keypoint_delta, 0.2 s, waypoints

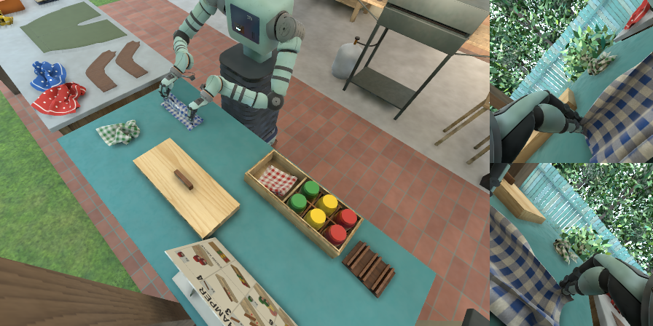R -352 816 938, -26 92 -29, -63 -39 -68, 0, tips 11 36 105, 21 40 105, 2 43 107. L -203 817 788, -26 92 -29, 62 39 68, 0, tips 14 -34 106, 22 -41 105, 4 -39 105. Base. Camera 1646, 6 83 55, 100 -7 0

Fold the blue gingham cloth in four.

R501502501t502518494i496492496m501493496 L500502499t500480493i495511496m500505497
